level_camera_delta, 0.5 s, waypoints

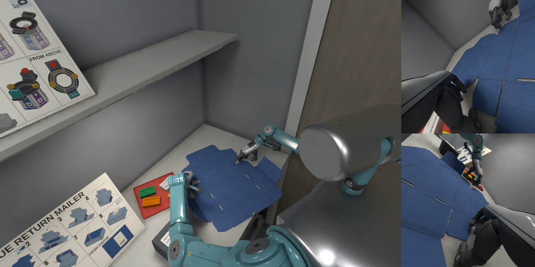R 200 877 855, -9 100 -2, -98 -9 -16, 27, tips 16 18 107, 16 76 108, 6 44 74. L -109 877 696, 2 100 9, -10 9 -99, 27, tips 16 -18 107, 16 -76 107, 6 -43 74. Base. Camera 881, -4 61 79, 100 6 0

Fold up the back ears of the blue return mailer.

R492507496501500500501t499499500i500500500m500500500 L512507501500528500499t500500500i499500500m500500501 B500499500
